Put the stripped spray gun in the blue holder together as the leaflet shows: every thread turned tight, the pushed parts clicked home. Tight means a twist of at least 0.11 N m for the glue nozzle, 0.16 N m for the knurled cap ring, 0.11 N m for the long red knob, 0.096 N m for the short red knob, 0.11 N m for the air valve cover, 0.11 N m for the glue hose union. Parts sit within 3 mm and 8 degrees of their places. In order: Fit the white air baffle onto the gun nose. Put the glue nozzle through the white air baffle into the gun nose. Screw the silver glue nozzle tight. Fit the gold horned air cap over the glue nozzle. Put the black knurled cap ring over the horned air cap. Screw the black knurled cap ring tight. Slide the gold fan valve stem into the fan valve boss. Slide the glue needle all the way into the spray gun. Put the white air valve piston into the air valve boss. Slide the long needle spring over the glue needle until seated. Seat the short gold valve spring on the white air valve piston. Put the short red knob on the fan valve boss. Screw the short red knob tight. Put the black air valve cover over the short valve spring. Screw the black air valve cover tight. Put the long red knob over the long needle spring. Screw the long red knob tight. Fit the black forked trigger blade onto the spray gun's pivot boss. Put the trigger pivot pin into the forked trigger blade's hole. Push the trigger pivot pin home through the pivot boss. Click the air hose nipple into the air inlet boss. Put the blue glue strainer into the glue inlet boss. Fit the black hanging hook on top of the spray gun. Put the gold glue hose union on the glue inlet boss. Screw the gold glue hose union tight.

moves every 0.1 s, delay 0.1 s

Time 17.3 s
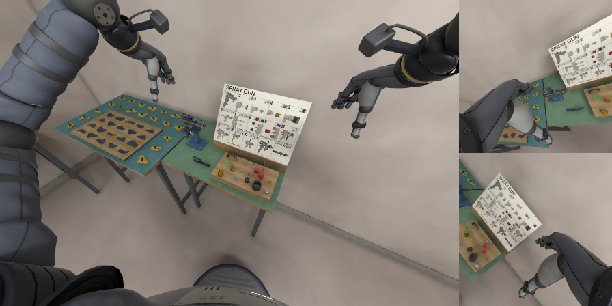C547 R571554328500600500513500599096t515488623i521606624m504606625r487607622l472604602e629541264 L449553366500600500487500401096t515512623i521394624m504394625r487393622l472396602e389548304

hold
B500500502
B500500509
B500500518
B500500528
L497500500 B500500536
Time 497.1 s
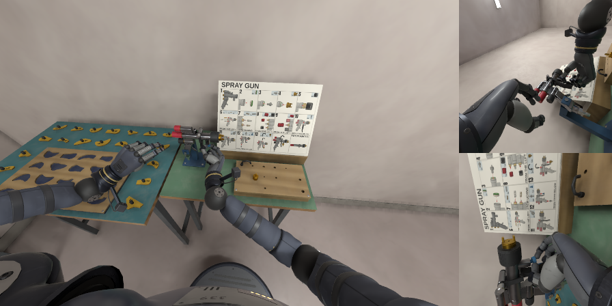C547 R477605358444462573549556567002t516533606i519555605m506543569r490541561l479540556e553627263 L435600344549526583438578512030t515475625i524430625m506431626r490460566l479460559e363556257

R504503502m500500497r500501497l500501498
R504503502m500500497l500501498
R504503502t502506498i500497499m500500497r500501497l500500498
Rt502503498i500499499l500501498
R503502502t502502499i500500499m500501498r500501498
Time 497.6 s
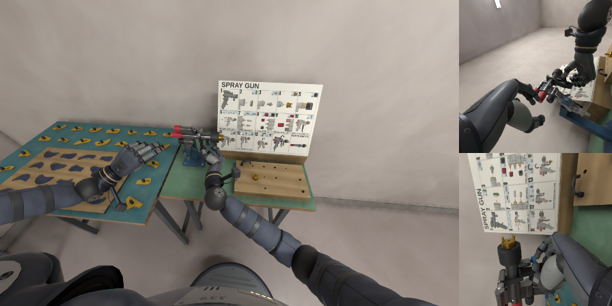C547 R477605357444462573549556567000t516534606i519555606m507543565r490542557l479541552e553627263 L435600344549526583438578512030t515475625i524430625m506431626r490460566l479460559e363556257

Rt502501499i500501500m500501500r500501500
Rt502500499m500501502r500500502l501499501
Ri500501501m500500503r500499503l501499503
Rt501502500i499503502m500499509r500498509l501498508
Rt502503500
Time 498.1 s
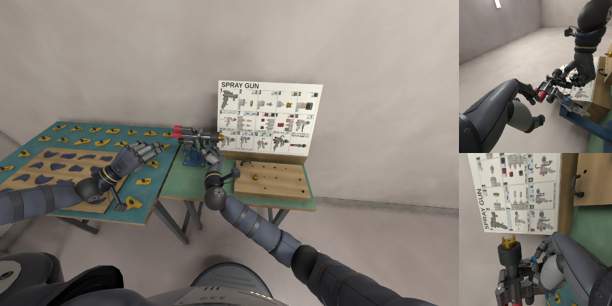C547 R477605357444462573549556567002t516533606i519556607m507544566r490542559l479541554e553627263 L435600344549526583438578512030t515475625i524430625m506431626r490460566l479460559e363556257

R503502501
Rt503504499
Rm500500501
R501500500500500500500t503505498
hold
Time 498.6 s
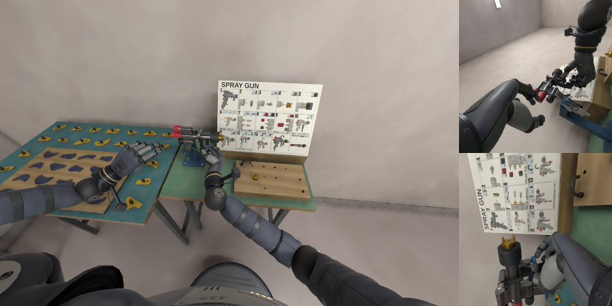C547 R477605357444462573549556567003t516533607i518559608m507543574r490541566l479539560e553627263 L435600344549526583438578512030t515475625i524430625m506431626r490460566l479460559e363556257

Rt504505498
Rt504505498
hold
hold
R502502500500500500500t503505498
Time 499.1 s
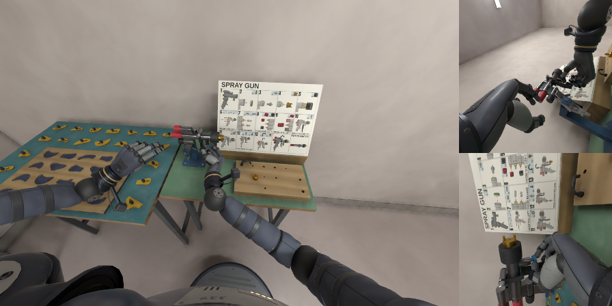C547 R476604357444461573549556567001t517535606i518559608m507543574r490541566l479539560e553627262 L435600344549526583438578512030t515475625i524430625m506431626r490460566l479460559e363556257

R502502499501500499500
R502502498504500497500
R501503498507500495500
R501504498509500492500
R501504498511500491500t501502499
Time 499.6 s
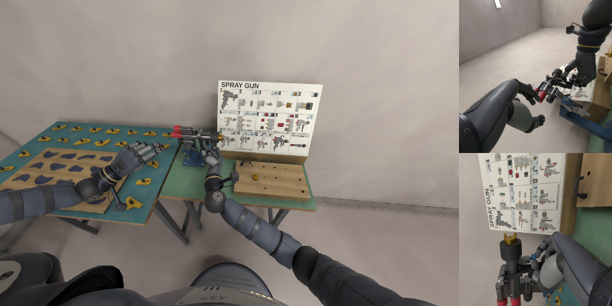C547 R476605356442459570552548571000t519538606i518559608m507543574r490541566l479539560e554627262 L435600344549526583438578512030t515475625i524430625m506431626r490460566l479460559e363556257

R501503499513500491500
R500503499513499491500t500501499
R501503500512500491500t499500499i500499499
R501502500511500492500i500498499
R500501500507500495500t499501500i501496498m500500499r500500498l500500499
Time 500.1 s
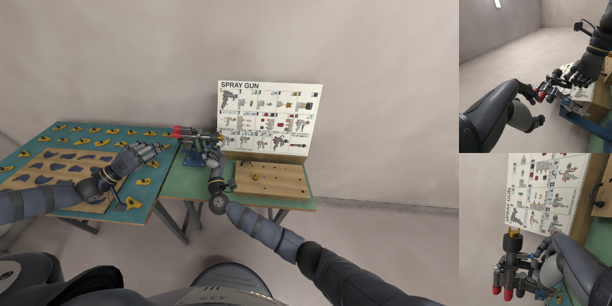C547 R476606355434455560558520579000t519538605i518559608m507543574r490541566l479539560e557626265 L435600344549526583438578512030t515475625i524430625m506431626r490460566l479461559e363556257

R500501500504500497500t499501500m500500497r500500497l500500497
hold
R501500500t499501500m500500497r500500497l500500497
R502499500t500502499i501497498m500500497r500500497l500500498
R502499501i501496498m500500497l500500498
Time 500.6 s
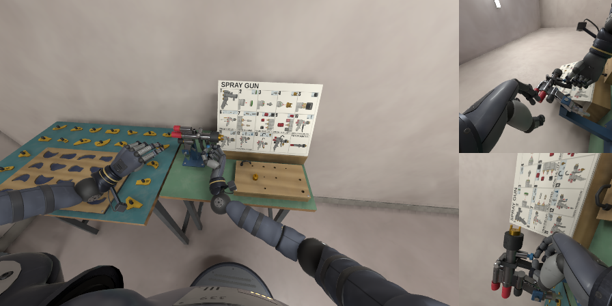C547 R476606355432454558559514580000t518539605i519557608m507543570r490540562l479540556e558625266 L435600344549526583438578512030t515475625i524430625m506431626r490460566l479460559e363556257

R502500501t500501500i500498499m500500497r500500497l500501498
R502499501r500501498
Rm500501498
Rt501502499i500498499m500501499
Rt501503499
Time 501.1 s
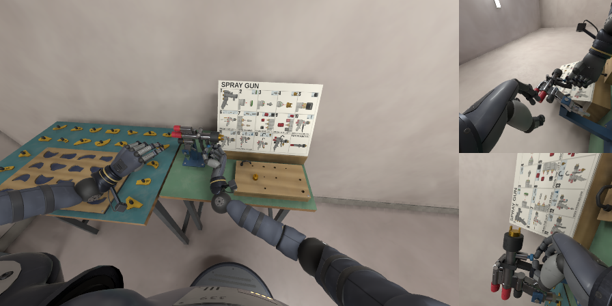C547 R477606356432454558559514580000t517539606i519556607m507544566r490541559l478540554e559625267 L435600344549526583438578512030t515475625i524430625m506431626r490460566l479460559e363556257

Ri500497498r499501499l500500499
Rt501504498i501496498m500500499r499501498l500501498
R501500500m500501498
Rt502506497i501494497r500501498
R500499499t502507496m500500498l500500499
R500498499t502508496i501493497
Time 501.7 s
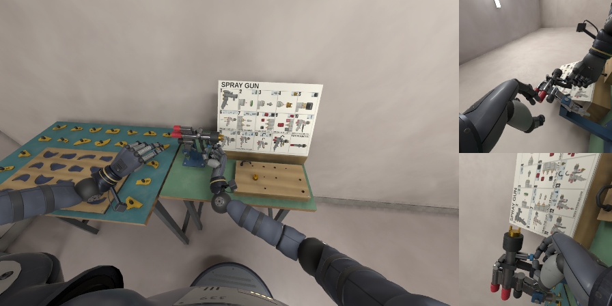C547 R477606356432454558559514580000t517539606i519555608m507545564r490542557l478541552e559625267 L435600344549526583438578512030t515475625i524430625m506431626r490460566l479460559e363556257

R500496499m500500499
R501494499i501494496
R501493499t501507497e502498503
R501492499i501494497
R502491499
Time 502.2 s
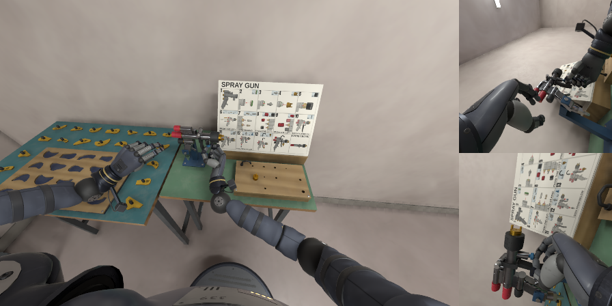C547 R476605355432455558559514580000t517541605i519553607m507545563r490543556l478541551e559624267 L435600344549526583438578512030t515475625i524430625m506431626r490460566l479460559e363556257

R503493499
R503491499
R503490499
hold
Rt502507496i501493496
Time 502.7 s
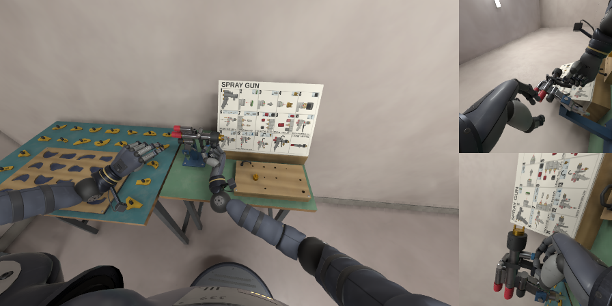C547 R476604355432455558558514580000t516542606i519553608m507545563r490543556l478541551e559624266 L435600344549526583438578512030t515475625i524430625m506431626r490460566l479460559e363556256

hold
hold
R503504499501500500500t502505497i501494497m500500501
R505514498502500497500t502499499i500500498m500498503r500500503l500500502
R513515494503498488500t501492502i499508500m499500506r500497505l501497505
R521508491505496480500t501489502i499510501m499499506r500498505l501498505
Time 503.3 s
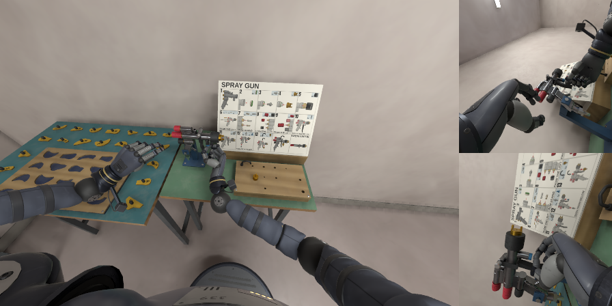C547 R476606356431455557559512580000t517542605i519553607m507544564r490543557l478541552e559624267 L435600344549526583438578512030t515475625i524430625m506431626r490460566l479460559e363556257

R528498489507495476500t500491501i499508501m500500505e553491499
R532492487507494476500t500495500m500500502r500500502e559485499
R534490488507493476500m500500502r500500502l500500502
R534491490508492476500m500500502r500500502
R532492494508492477500m500500502r500500502
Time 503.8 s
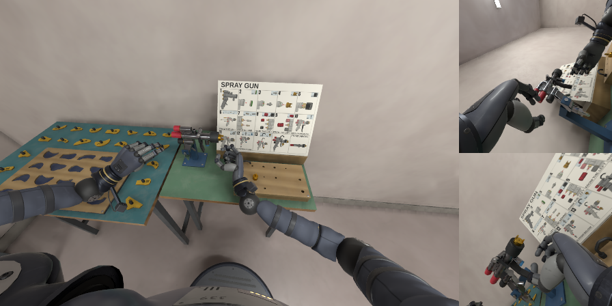C547 R490607349413483546549480585007t517531607i518563608m506544571r490541563l478539557e586619265 L435600344549526583438578512030t515475625i524430625m506431626r490460566l479460559e362556257

R529496497506492477500m500500502r500500502l501500502
R526499500506491477500m500500502r500500502
R523501502506490477500
R519503505505490477500e526467507
R517506507504490477500e520469509
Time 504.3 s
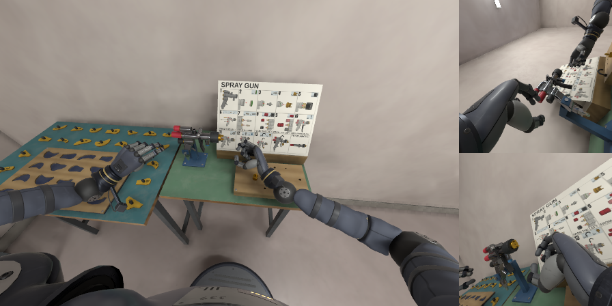C547 R506607347407519531519453586007t517531607i518563608m506543574r490541566l479539560e609602265 L435600344549526583438578512030t515475625i524430625m506431626r490460566l479460559e362556257

R514508509503490477500
R511509509503490477500
R509511510503490476500e501491507
R507512510502490476500e497493509
R505513510501491476500e496487516
